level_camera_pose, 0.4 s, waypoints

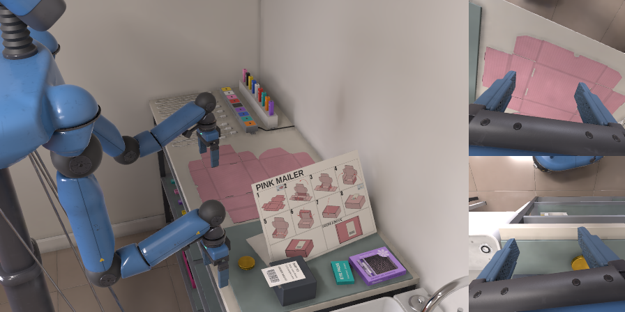R -80 1128 1120, 0 100 0, -46 0 89, 94. L -118 1048 1630, 0 100 0, -46 0 89, 94. Base. Camera 1238, -1 54 84, 100 2 0
R480782530500600500454500589094 L471762658500600500454500589094 B500500500

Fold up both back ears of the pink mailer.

B563595496
